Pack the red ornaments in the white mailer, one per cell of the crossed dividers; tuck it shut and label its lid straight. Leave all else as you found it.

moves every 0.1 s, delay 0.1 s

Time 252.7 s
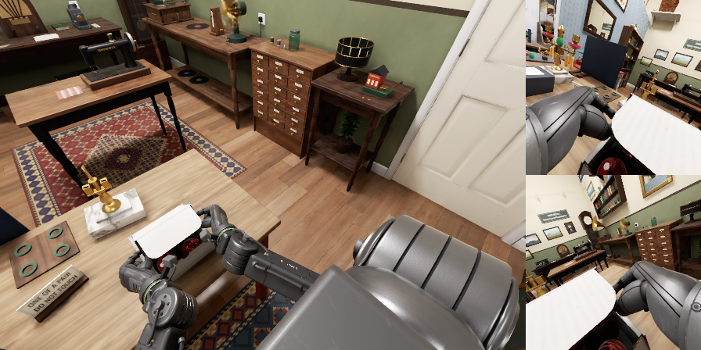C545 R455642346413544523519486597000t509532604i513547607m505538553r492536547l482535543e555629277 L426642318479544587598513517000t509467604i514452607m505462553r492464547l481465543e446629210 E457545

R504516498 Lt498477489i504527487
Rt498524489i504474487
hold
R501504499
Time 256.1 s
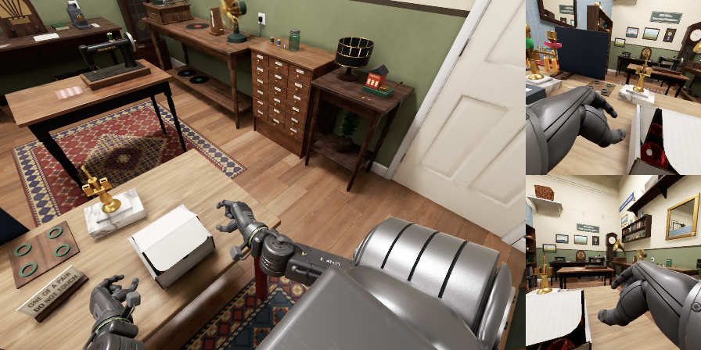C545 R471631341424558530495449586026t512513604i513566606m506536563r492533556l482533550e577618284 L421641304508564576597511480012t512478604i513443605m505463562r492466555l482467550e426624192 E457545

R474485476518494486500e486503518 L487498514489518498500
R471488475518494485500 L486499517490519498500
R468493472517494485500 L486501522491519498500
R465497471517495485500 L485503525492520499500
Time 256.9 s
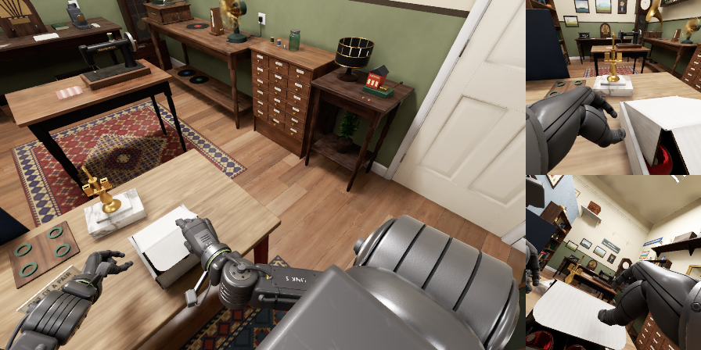C545 R449627323443566549462426556026t512513604i513566606m506536563r492533556l482533550e559626288 L413644320540576550578500437012t512478604i513443605m505463562r492466555l482467550e404607208 E457545

R472509475510497490500 L493510528500512500500
R484506485505498494500 L496506517500507500500
R494503493
hold
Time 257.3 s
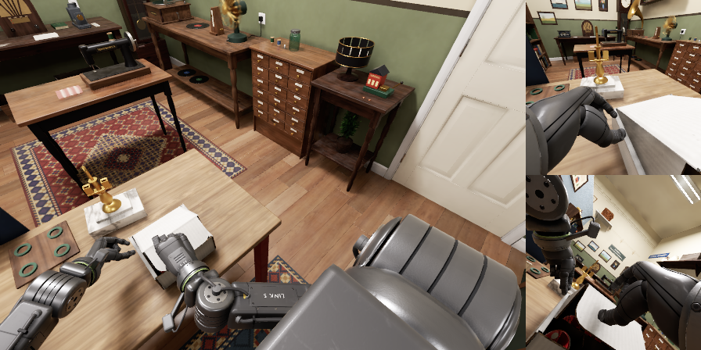C545 R442629317448567553453426548026t512513604i513566606m506536563r492533556l482533550e551628286 L411647327546576546570500429012t512478604i513443605m505463562r492466555l482467550e403602216 E457545

hold
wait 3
R501501500
L502501499
hold
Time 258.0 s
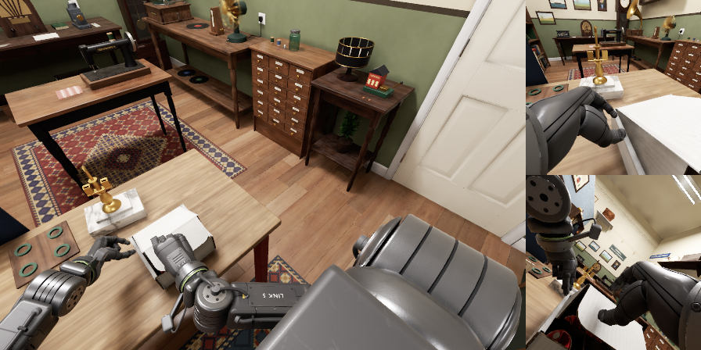C545 R442629317448567553453426548026t512513604i513566606m506536563r492533556l482533550e551628287 L411647327546576545570500429012t512478604i513443605m505463562r492466555l482467550e403602216 E457545

hold
hold
L502506502
R500502500 L504512505
R497507506499499498500 L505516505500499501500
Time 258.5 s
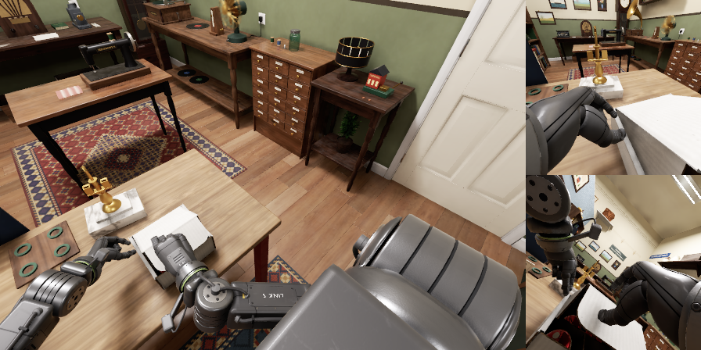C545 R442629317448567553453426548026t512513604i513566606m506536563r492533556l482533550e551628287 L411647327546576545570500429012t512478604i513443605m505463562r492466555l482467550e403603217 E457545

R492514512497499497500 L504515504
R488521515 L503510502
R487525514499499499500
R490527509504500503500 Li500501500
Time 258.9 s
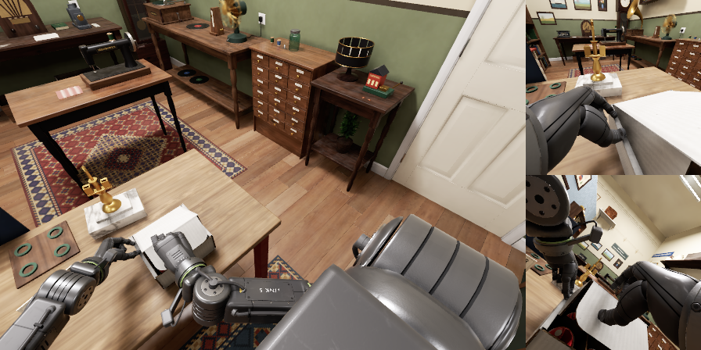C545 R439634321450570551451428550026t512513604i513566606m506536563r492533556l482533550e548628289 L412651329545576546571501429012t514477604i513443605m505463562r492466555l482467550e405604219 E457545

R496527505507500507500 Lt500492498i501509498m500500499r500500499l500500499
R501526499509500509500 Lt500484496i502517495m500500497r500500497l500500498
R504523496508499508500 Lt501480494i503519493l501500498
R505518495503499503500i500498499 Lt497506502i498493502m500500501r500500501l500500501
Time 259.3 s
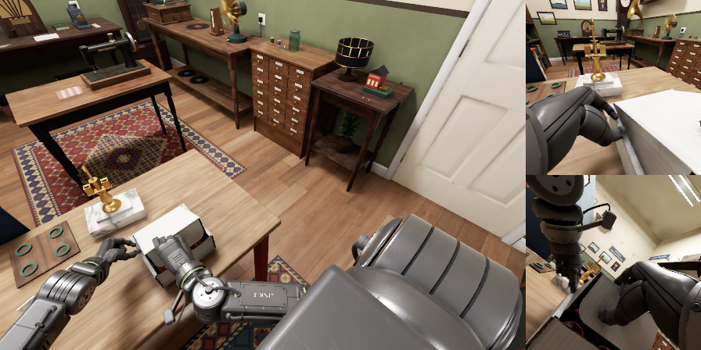C545 R438640323446564555455423545026t512513604i513567606m506536563r492533556l482533550e548629287 L412651329545577546571500429002t515471602i514451603m505463561r492466554l482467549e405604219 E457545

R505513494498499498500 L501500500500500500500t498513504i498487504r500500502
R503508496496500496500
R502504497i500496500 Lt498512503i499492502r500500501
Ri500495500 Lt498510501i500497500
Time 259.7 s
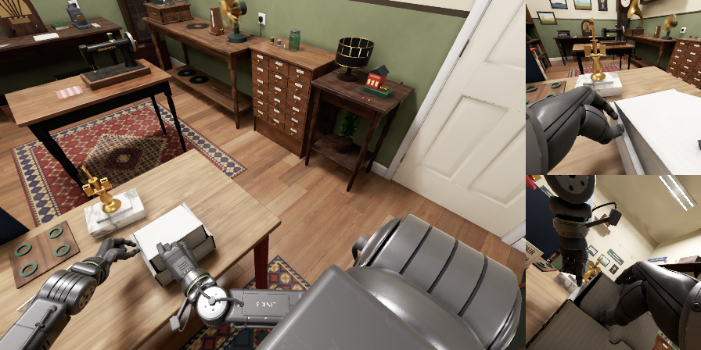C545 R439645321445562555456422544028t512512604i512569605m506536563r492533556l482533550e549629285 L412651329545577546571500429005t514472604i513446605m505463562r492466555l482467550e405604219 E457545

Ri500494500 Lt498511501i500499500
Ri501493500 Li500501500
Ri501493500 Lt497509501
R501501500497501498500i501493500 Lt497508501
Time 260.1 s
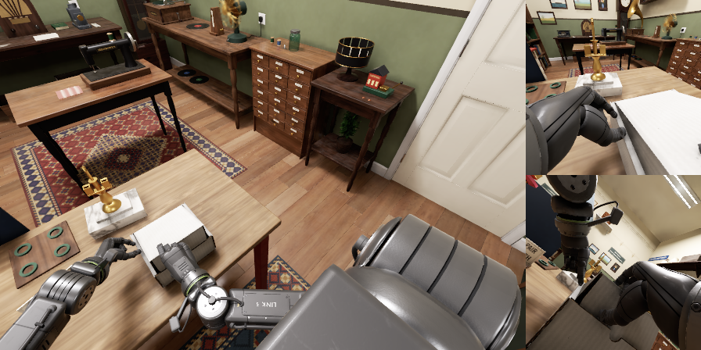C545 R439645321446564555455423545027t512512604i512568605m506536563r492533556l482533550e549629284 L412651329545577546571500429011t514477604i513443605m505463562r492466555l482467550e405604219 E457545

R501501500494502494500
R501501500490503490500e495500503 Lt497507501
R502503499487503488500i501495500
R503510497488502489500 Lt496506501
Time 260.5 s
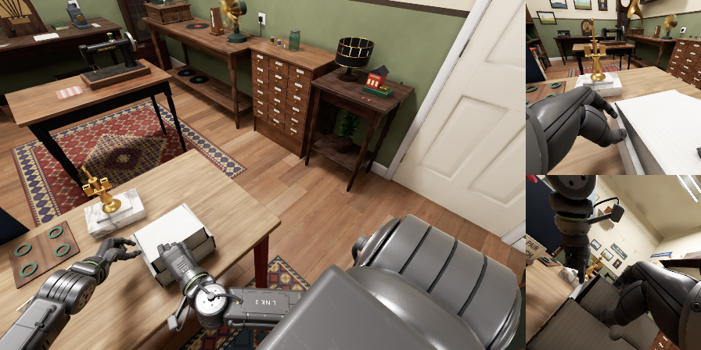C545 R439645321450569552452428550026t512512604i512565605m506536563r492533556l482533550e548629284 L412651329545577546571500429012t514479604i513444606m505463562r492466555l482467550e405604219 E457545

R505519495
R505525494498500497500i500498499
R505525495501500500500 Lt496505501
R503523497502500502500i500498499
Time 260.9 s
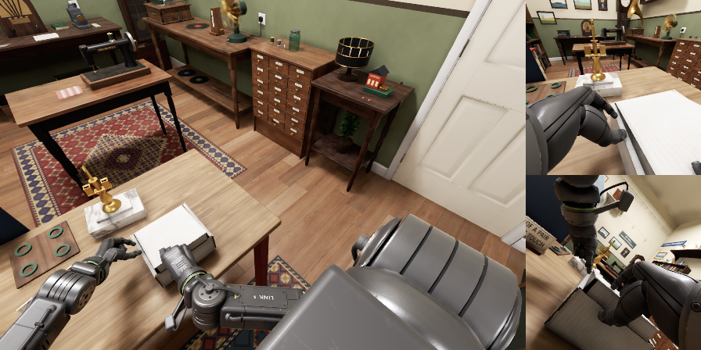C545 R441651319458578546446438557025t512512604i513565605m506536563r492533556l482533550e548629283 L412651329545576546571500429013t513479605i513444606m505463562r492466555l482467550e405604219 E457545

R503520498i500498500
R502516498501500502500i500498500 Lt496504501
Ri500498500
Ri500498500 Lt495504500
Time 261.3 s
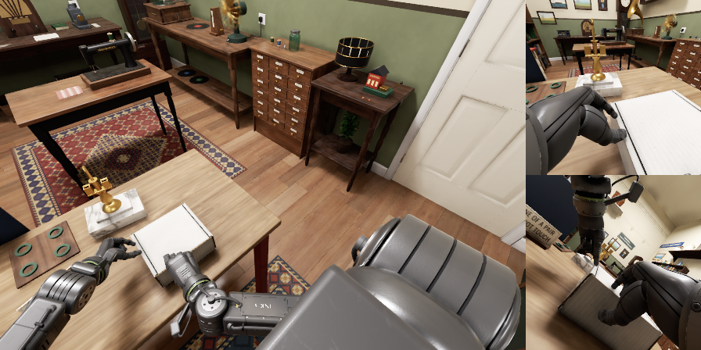C545 R441657319456577547448436556026t512513604i513566605m506536563r492533556l482533550e548630282 L412651329545576546571500429012t513479605i513444606m505463562r492466555l482467550e405604219 E457545

hold
R500503500
Ri501495500
R500501501t500496500i501499500 L501502500t495506500i499498500
R501493500t500493500i501502501 L500495499t495513499i499492500
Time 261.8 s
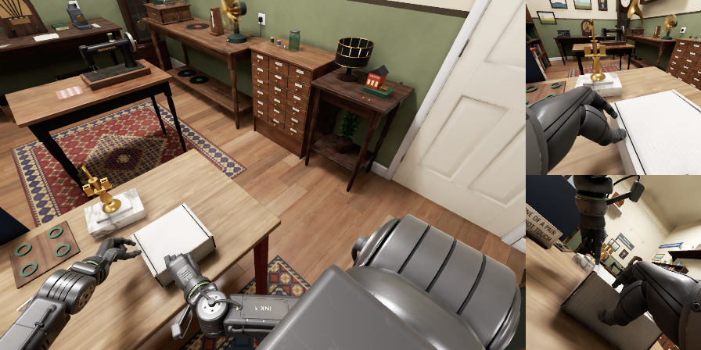C545 R441657319456576547448435556027t512512604i512568605m506536563r492533556l482533550e548630281 L412651329545576546571500429012t513478605i513444606m505463562r492466555l482467550e405604219 E457545

R502483499t500494500i501503501 L499485498t496520499i500487500e491491497
R505470495i500504501 L496471494t498522498i500486500
R509461490i499503500 L492461490t502508500
R511459488 L491459488t504499500
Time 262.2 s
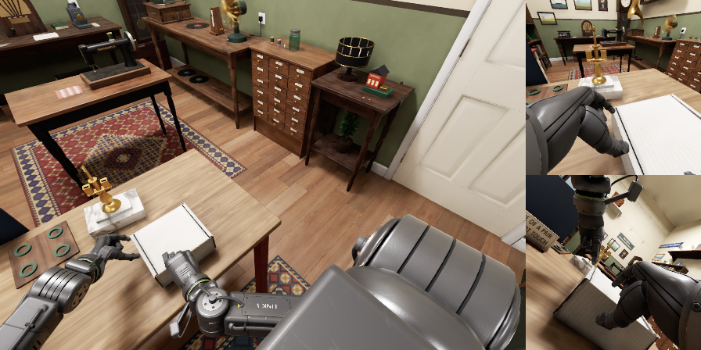C545 R442651317456576547448436556035t512506604i513572606m506536563r492533556l482533550e549629281 L411646328545577546571500430039t509498604i512430606m505463562r492466555l482467550e404602217 E457545

R511464488e509498503 L491464489
R507477492 L494476493
R504489496 L497488496
hold
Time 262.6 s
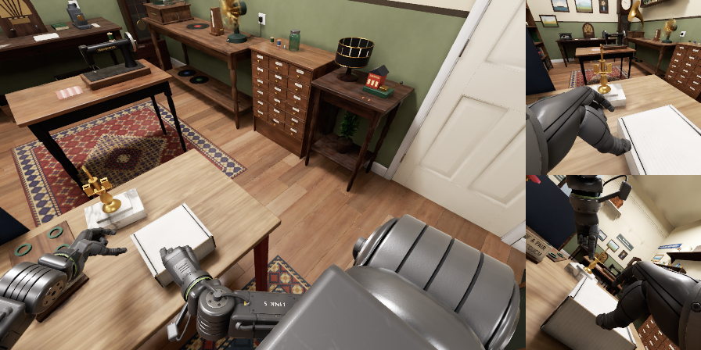C545 R445640314456577547448436556036t512506604i512573606m506536563r492533556l482533550e552629281 L408635325545577546571500430036t513495604i512428606m505463562r492466555l482467550e398597214 E457545

hold
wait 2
Lt500501501i501497500m500500504
Lt500506501i503492500m499496519
Lt500512500i505489500m498478536
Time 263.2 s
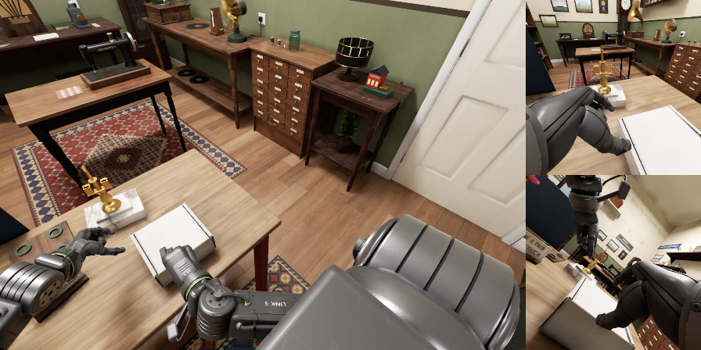C545 R445640314456576547448436556036t512506604i512573606m506536563r492533556l482533550e553629282 L408634325545577546571500429038t513495605i513426606m506464565r492466555l482467550e398597213 E457545

Lt500514499i505490500m498456538
Lt500510498i505491498m499456523
Lm502467507
Lm502484500
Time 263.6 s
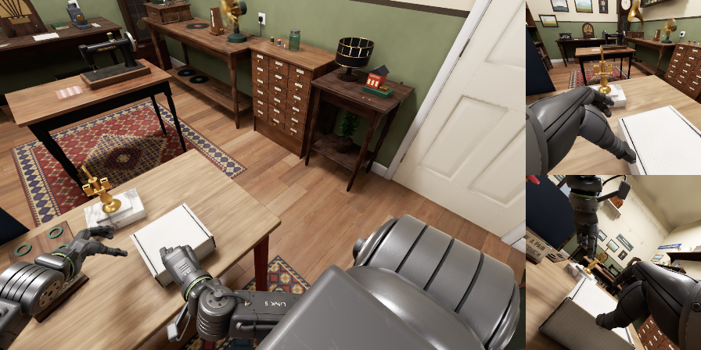C545 R445640314456576547448436556036t512506604i512573606m506536563r492533556l482533550e553629281 L408634325545577546571500429079t513509604i519414605m503421606r492466555l482467550e398597213 E457545

hold
Li500499500
hold
E509501
E530502
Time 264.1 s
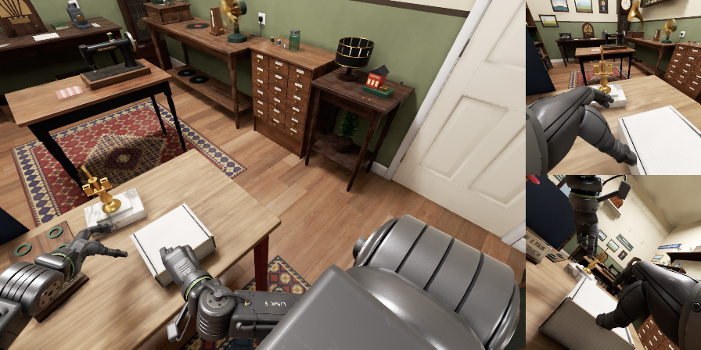C545 R445640314456576547448436556036t512506604i512573606m506536563r492533556l482533550e553629281 L408634325545577546571500429081t512510603i520411604m505411605r492466555l482467550e398597213 E457545

E561503
E594505
E623506
E645508
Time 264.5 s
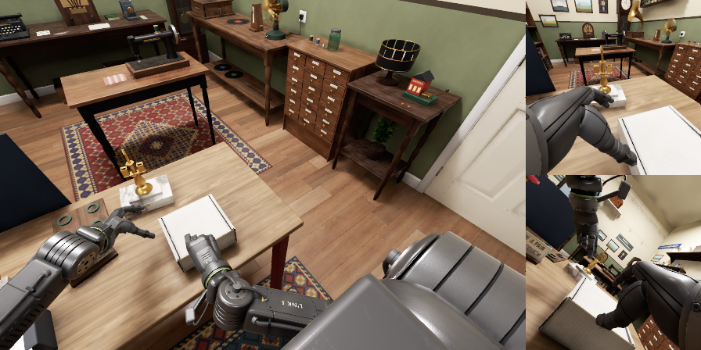C546 R463640324466576555460436565036t512506604i512573606m506536563r492533556l482533550e562628271 L428634341553577536556500417081t512510603i520411604m505411605r492466555l482467550e396597234 E468546

E659508
E664508
E658508
E643507
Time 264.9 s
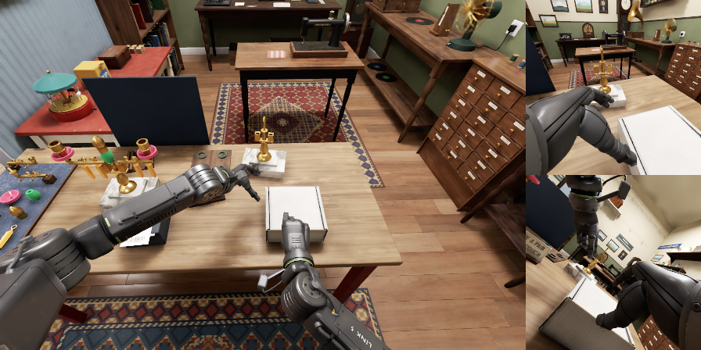C548 R533639326510576564512436575036t512506604i512573606m506536563r492533556l482533550e573628221 L519633362564577492488500401081t512510603i520411604m505411605r492466555l482467550e424596302 E509548

E619506
E588505
E553503
hold
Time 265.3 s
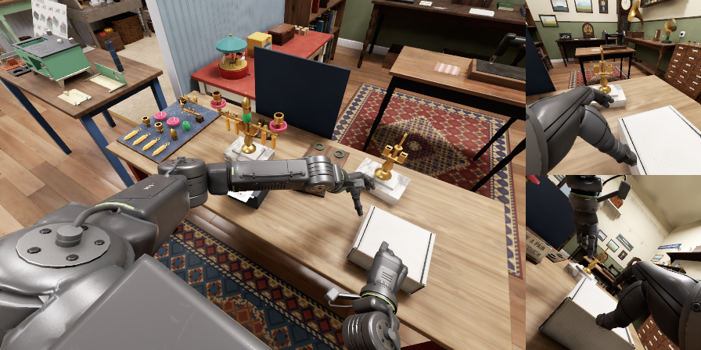C549 R574638300539576551546436561036t512506604i512573606m506536563r492533556l482533550e560627189 L579633338553577463442500418081t512510603i520411604m505411605r492466555l482467550e467596330 E537549

hold
hold
hold
hold
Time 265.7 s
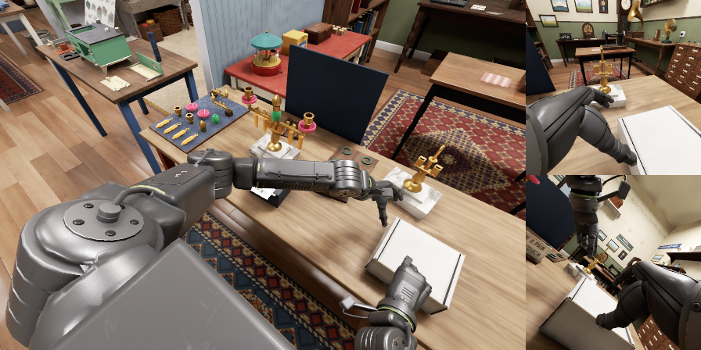C549 R578638296542576549550436558036t512506604i512573606m506536563r492533556l482533550e558627185 L585632334550577460438500422081t512510603i520411604m505411605r492466555l482467550e472595332 E540549

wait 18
R509499500501500505500 L486505507505501497500t500492501i500507501m500502500
R518497500502500511500 L471510515511502495500t500487501i500512501m500508500
R526495500502500516500 L454516523517501492500t500484501i500515501m500512500
R528494500503499519500 L444519525521500491500t500486500i500513500m500512500
R530494499503499521500 L437520525523498490500t500493500i500512500m500512500
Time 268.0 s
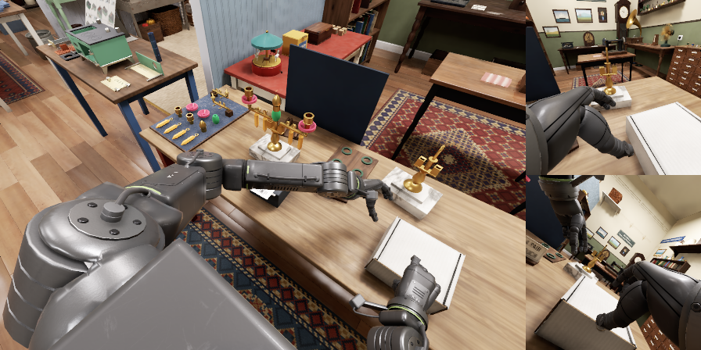C549 R584637296532580550557441557036t512506604i512573606m506536563r492533556l482533550e563626185 L575636339554578469437513423061t513496604i520425605m505420605r492466555l482467550e459598330 E540549

R530494499504499521500 L434519523523496491500t500493500i500505500m500512500
R530495499504499521500 L432518520523493492500t500496500i500501500m501500500
R529495499504499521500 L431516517523491493500t500488499i500503500m500501499
R529495498504499522500 L429515513523489494500t500499500i500502500m500503500e445527439
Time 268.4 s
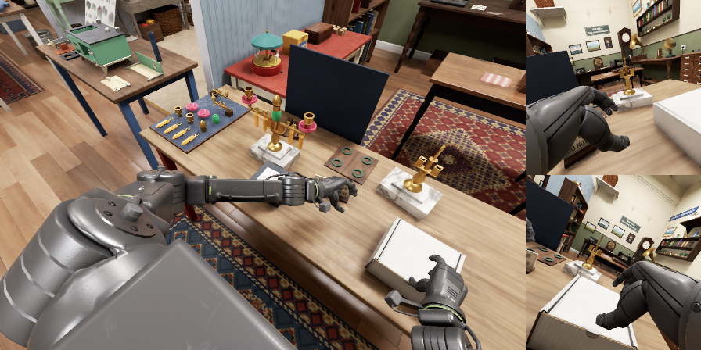C549 R593636297512583554569454556036t512506604i512573606m506536563r492533556l482533550e573623185 L555641348563577492443539427045t513488604i520432605m505429606r492466555l482467550e439606319 E540549

R529495498504499522500 L428513511523488496500t500494500i500504500m500506500
R530495498504499522500 L427510508523486498500t501485497i499509499m500511498r500500498l501500498
R530496498504499521500 L427508506522485499500t500503500i500501500m500502500r500501500l501500500
R531496498504499521500 L426505505522484501500i500498500
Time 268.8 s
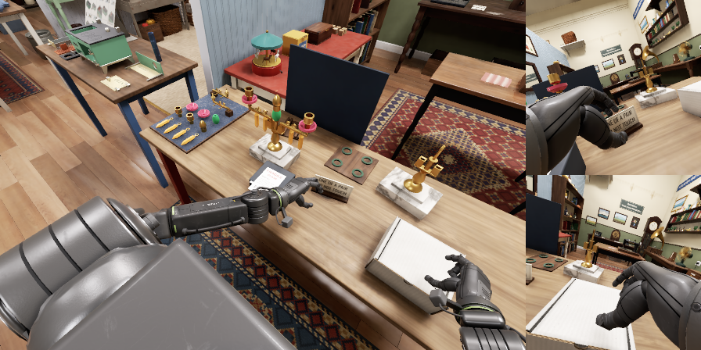C549 R602634297491581558578470555036t512506604i512573606m506536563r492533556l482533550e584617183 L533644352566573519454559433026t513477603i519439605m505437604r492466554l482467549e425614295 E540549

R531496498504499521500 L426504504521483503500r500500501l500500501
R533497498505499521500 L427501503521483506500
R533497498505500521500 L429500502520483507500i500499500
R532497498505500520500e529473498 L435498502518485507500
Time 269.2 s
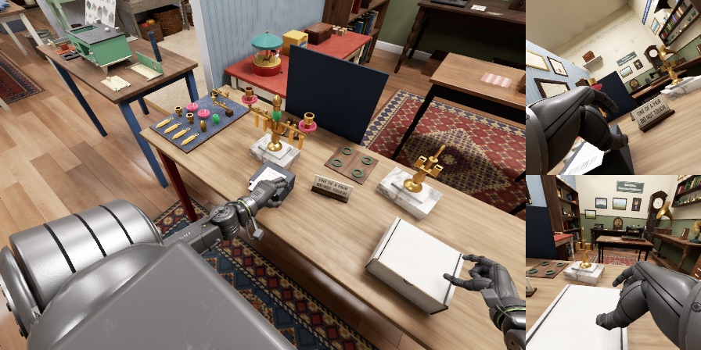C549 R612632297471574561582486555036t512506604i512573606m506536563r492533556l482533550e593610183 L509644355558567546463572442040t512487604i520435605m505435605r492466555l482467550e426620265 E540549

R529497498504500517500e525475500 L444498501515487507500
R520498498503500512500 L462499501510491505500
hold
hold
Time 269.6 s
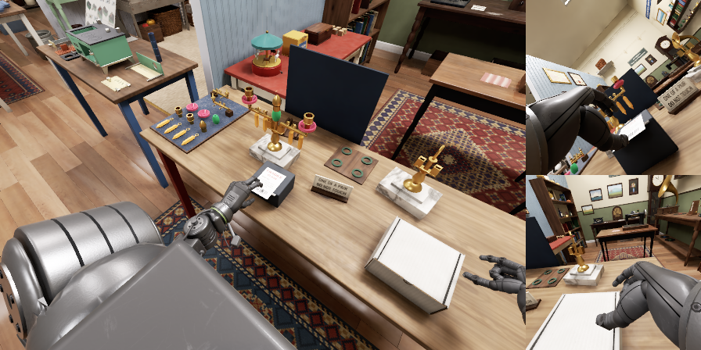C549 R619631297459565564584499555036t512506604i512573606m506536563r492533556l482533550e599604183 L493643356547562562464578449040t512487604i520435605m505435605r492466555l482467550e432621252 E540549

hold
R499500500
hold
L502505502t500495500i500505500m500505500
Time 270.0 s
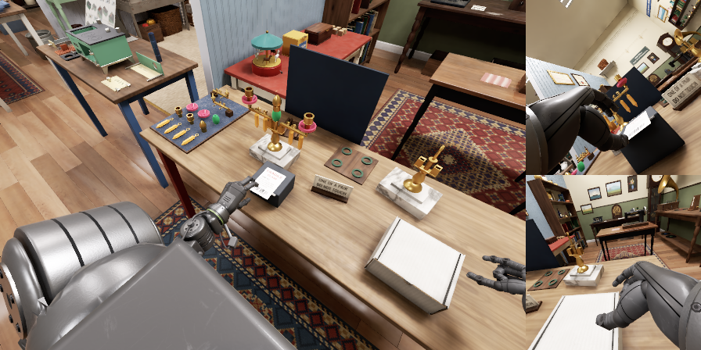C549 R620631296458564564584500555036t512506604i512573606m506536563r492533556l482533550e599604183 L491643356545562564465579450040t512487604i520435605m505435605r492466555l482467550e434622250 E540549

L506513507
L509519512t500495500m500505500
L511520514500499500500t500496500i500504500m500505500
L511518515t500496500i500504500m500505500
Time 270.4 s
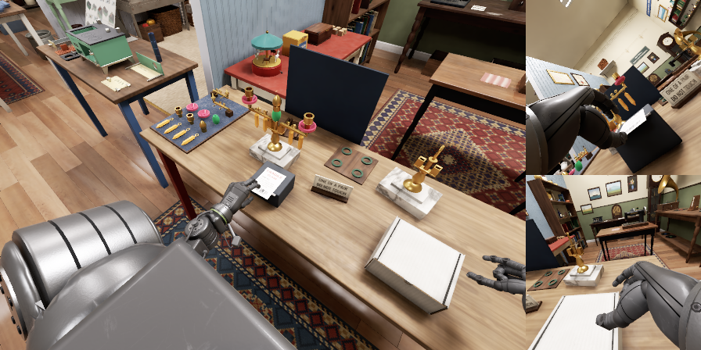C549 R620631296458564564584500555036t512506604i512573606m506536563r492533556l482533550e599604183 L494647359545561565465579450029t513482604i520440605m505441605r492466555l482467550e439624253 E540549

L510516514i500504500m500505500
L507512511t500496500i500504500m500505500
L504508506t500496500i500504500m500505500
Lt500496500i500504500m500505500
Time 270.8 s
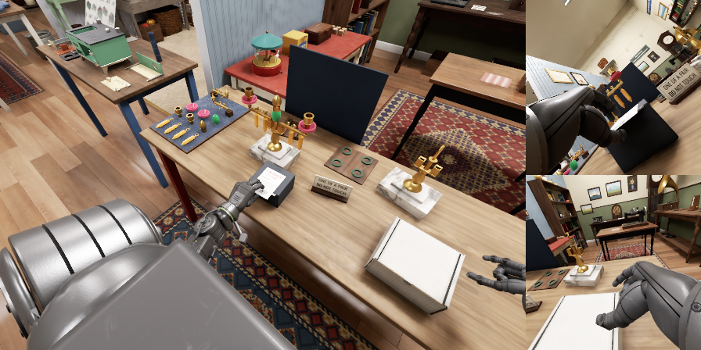C549 R620631296458564564584500555036t512506604i512573606m506536563r492533556l482533550e599604183 L497651363545561565465579449021t513479604i520444605m505446605r492466555l482467550e444626256 E540549

Lt500496500i500505500m500505500
L499501500t500496500i500505500m500505500
Lt500496500i500505500m500505500
Lt500496500i500505500m500505500
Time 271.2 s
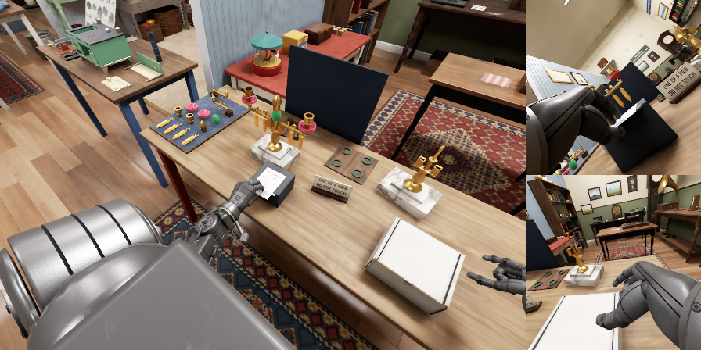C549 R620631296458564564584500555036t512506604i512573606m506536563r492533556l482533550e599604183 L497652363545562565465579449009t513473604i520451605m505453605r492466555l482467550e444627256 E540549

Lt500496500i500505500m500505500
Lt500496500i500505500
Lt500495500i500505500m500501499
Lt500495498i499502499m500504498
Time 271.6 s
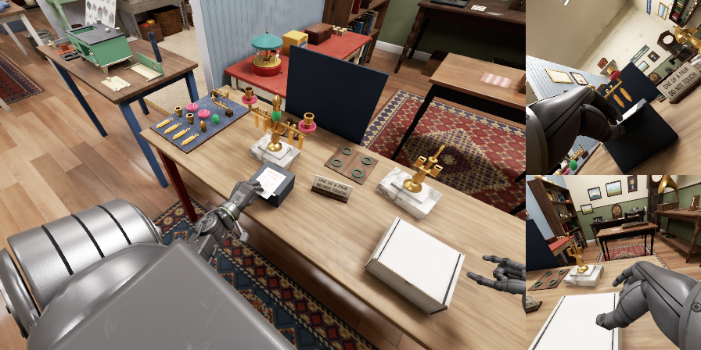C549 R620631297458564564584500555036t512506604i512573606m506536563r492533556l482533550e599604183 L497651363545561565465579449004t513472605i520456606m505455606r492466555l482467550e444627257 E540549

Lt501492497i499503498m499506497r500500499l500500499
Lt501492497i499503498r500500498l500500498
Li500501498
Lt501491498r500500498l500500498
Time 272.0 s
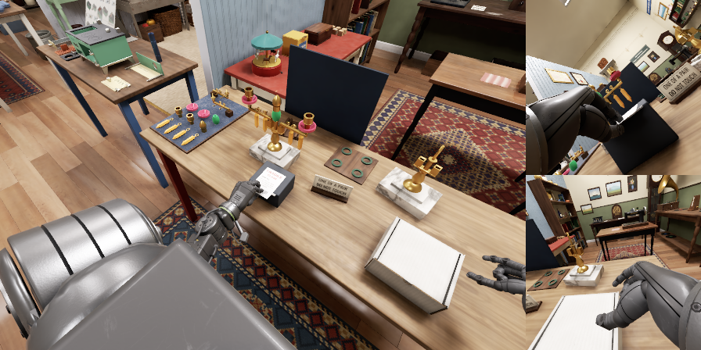C549 R620631297458564564584500555036t512506604i512573606m506536563r492533556l482533550e599604183 L497651363545561565465579449002t512471604i520457606m505456606r492466554l482467548e444627257 E540549

Lt501490497i499502498r500500498
Li499503498m500506497r500500498l501499498 E498500
Lt501490496i499504498m500507496r500500498 E483501
E455501
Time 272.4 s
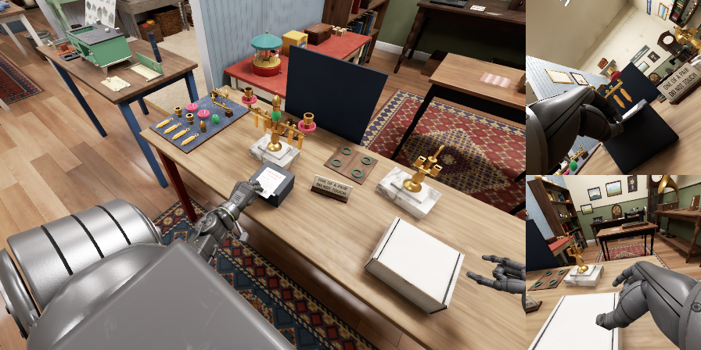C549 R620631297458564564583500555036t512506604i512573606m506536563r492533556l482533550e599604184 L497651363545561565465579449000t513469604i519456605m505455606r492466552l482467546e444627256 E540549

Lt501489496i499505498m500509495r500499498l500500498 E419502
E388503
Lt501488496i498506498m499511495 E368504
Lt501487495i498507497r499499498l500499499 E363504
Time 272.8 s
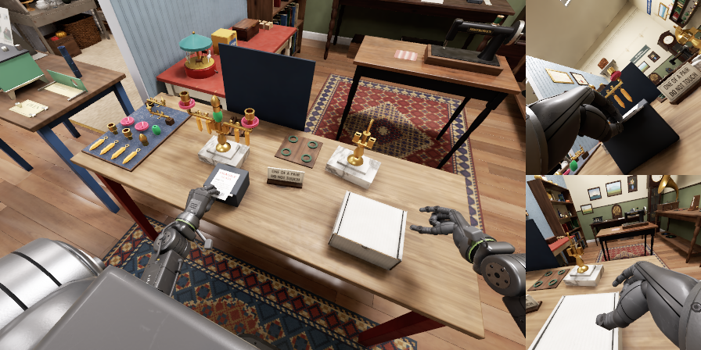C550 R585631338436564542555500583036t512506604i512573606m506536563r492533556l482533550e610603226 L445651351516561578488579440000t513468603i519457604m507455606r492465549l482466544e439626233 E517550

E374504
E400503
E436502
hold
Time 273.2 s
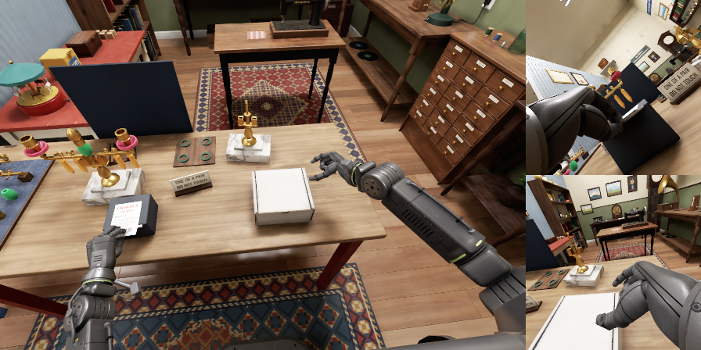C551 R528631365424564509512500599036t512506604i512573606m506536563r492533556l482533550e601603275 L397650314479561577516579441000t513468603i519457604m507455606r491465548l482465544e445626205 E490551

hold
hold
Li499506498m498512494r500499499l500499499
hold
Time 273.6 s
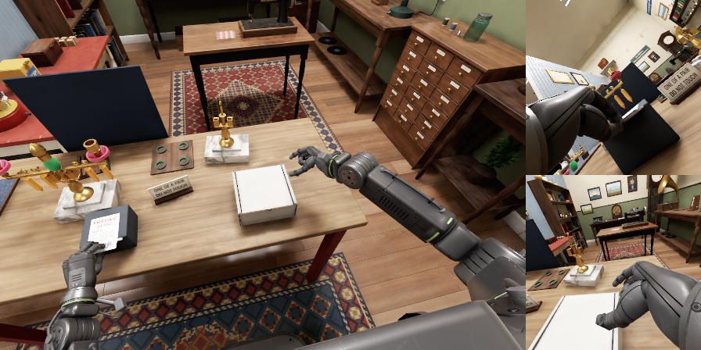C551 R522631366424564506508500600036t512506604i512573606m506536563r492533556l482533550e599603280 L394650309476561576519579442000t513468603i519457604m507455606r491464548l482465543e446626203 E488551

hold
R500501500t500503500i500501499 L499493502
Rt500509500i500495499 L498482505
R500501501t500513500i500490500 L497471508
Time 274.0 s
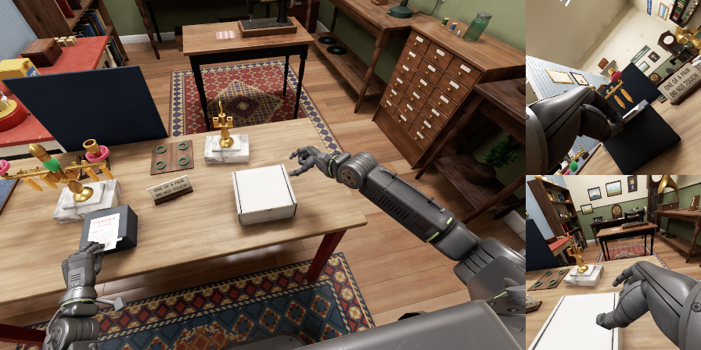C551 R522631366424564506508500600032t512509604i512572605m506536563r492533556l482533550e599603280 L394648310476561575519579442000t513467603i519458604m507458605r491464547l482464543e444626201 E488551

Rt500512500i500488500 L496465510t502486495i499506497
R501500500t500510500i500488500 L496459510
R501500500t500501500i500495500 L496455511
R501500501t501507498i501491498m500500499r500500499l501500499 L499449512500501499500e417464490
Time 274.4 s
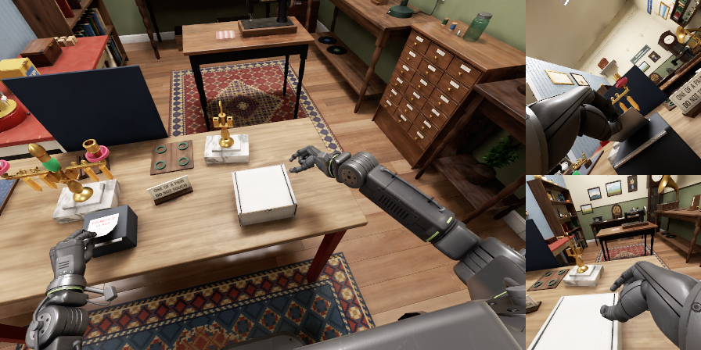C551 R522631366424564506508500600014t512521604i512559605m506536563r492533556l482533550e599603280 L393637313476562575519579441000t513466603i520458604m507458605r491464547l482464543e433623197 E488551

Rt501500500i500498500m500501500 L506448513498503498500e413455498
R501500501t500503500i500496500 L524455519495504496500e417454513
R501500501 L542465525493505494500e433463530
Rt500505499i501494499 L556477529492505494500e456482543
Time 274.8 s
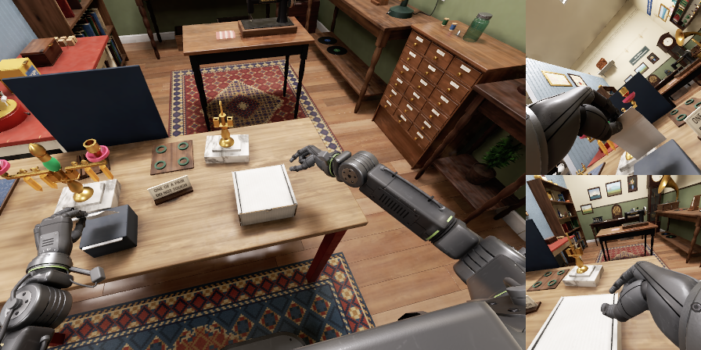C551 R523631367424564506508500600010t513523604i513555605m506537562r492533555l483533550e599603280 L396621319480564574520577439000t513466603i520458604m507458605r491464547l482464543e408611196 E488551

R502501502t502517495i503483494m500500497r500501498l500500499 L562486530492504495500i498506498m497510494e479500550
Rt500501500i500499500m500499500r500500501l500500501 L566491530493503497500e501516554
R502501501t501507498i501494498m500499499r500500499l500500499 L567494530495502498500e517525555
R501501501t499492502i498509503m500500501r500500501l500500501 L569496530496501498500
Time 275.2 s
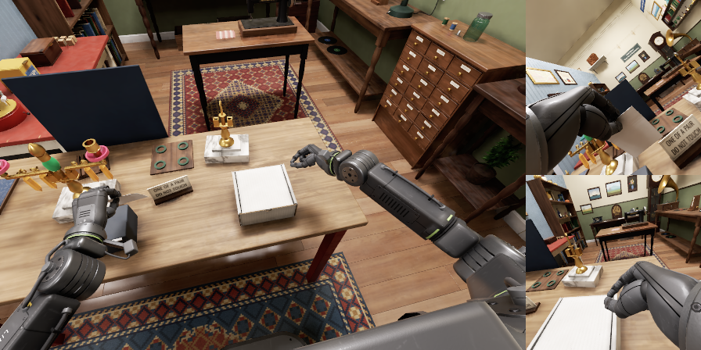C551 R523631367424564506508500600000t513531603i514547603m506536562r492534555l482533550e599602281 L419616329486572568521569431000t513466603i520458605m506459605r491464547l482464543e399611214 E488551

R501501501t499494502 L569497529497501498500
R501500501 L570497528
R501500501 L571498527e553525549
L572499526500500499500e557521546
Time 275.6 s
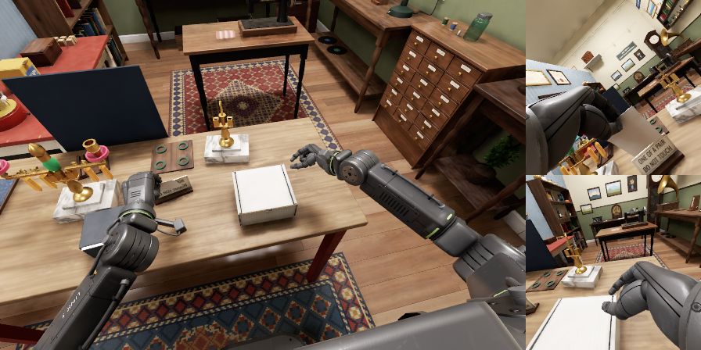C551 R523631368424564506508500600007t512525604i513553605m506537562r492534555l482533550e599602281 L438616338487574566522567429000t513466603i520458605m506459605r491464547l482464543e410619227 E488551

R501501501i500501500 L572501524501499499500e559516541
L572503523502498499500e554509540
L571505521504499500500e549502538
R500500500 L571508520505499500500e548499534
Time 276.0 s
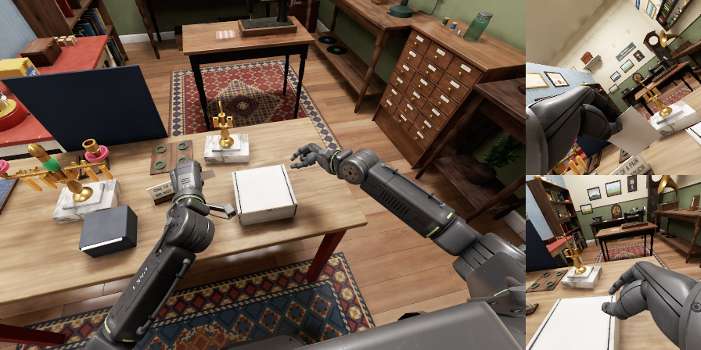C551 R524631369424564506508500600008t512525605i513553605m506537562r492534555l482533550e599602281 L464616347486573567524568431000t513466603i520458605m506459605r491464547l482464543e432625244 E488551

R500500500 L570511519507499500500e551498529
R500500500 L570514519508498500500e552495527
R500500500 L569517518509498500500e544489532
R500500501 L562518515509499499500e533484536
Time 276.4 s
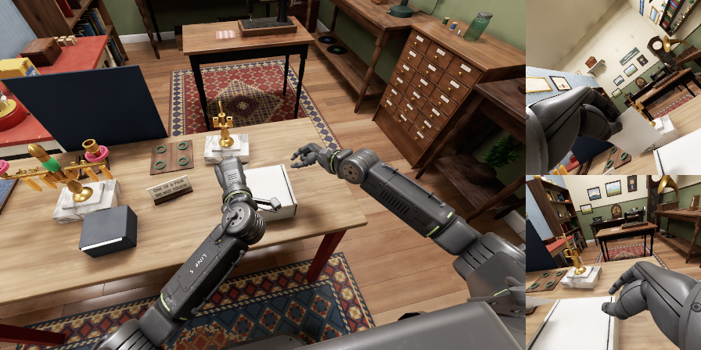C551 R524631369424564506508500600008t512525605i513553605m506537562r492534555l482533550e599602281 L485620353484568571525573436000t513466603i520458605m506459605r491464547l482464543e445625251 E488551

L550517513509499499500t503487495i498507497m498509495e523482535
L531512508e514486525
hold
hold
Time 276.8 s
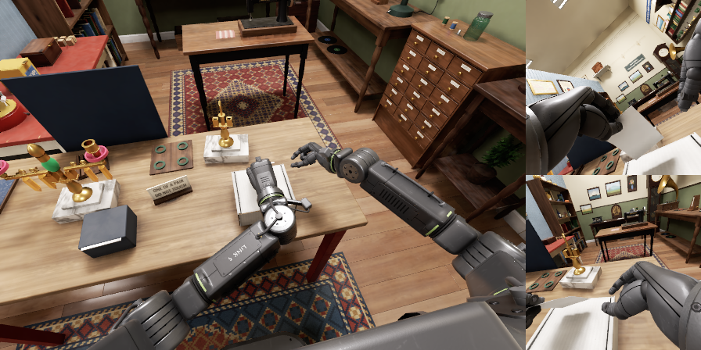C551 R524631369424564506508500600008t512525605i513553605m506537562r492534555l482533550e598602281 L500624358483562577526578443000t513466603i519458605m505459605r491464547l482464543e454620261 E488551

Lm499507496
hold
hold
Lm501506497
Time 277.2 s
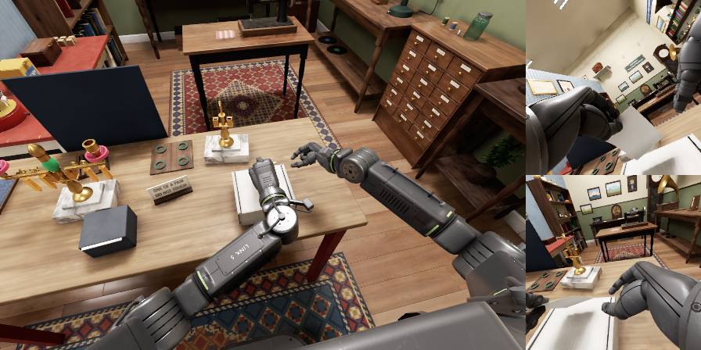C551 R524631369424564506508500600008t512525605i513553605m506537562r492534555l482533550e599602282 L501624358484562577526578443000t513466603i519457605m503459605r491464547l482464543e455619263 E488551

L499501499
R498500498 L498501499
Lt501488495i498508496m500507496
L498501499
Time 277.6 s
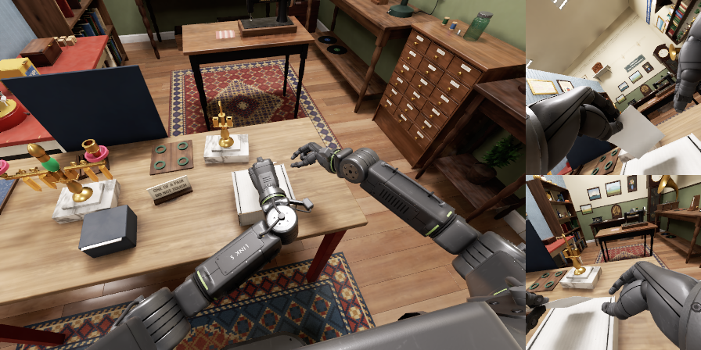C551 R524630369424564506508500600008t512525605i513553605m506537562r492534555l482533550e598602282 L501624358484562577526578443000t514466603i519457605m505459605r491464547l482464543e454619263 E488551

R499500499
hold
hold
L499501498500504505500e489497506
L499500498499508510500e479495510
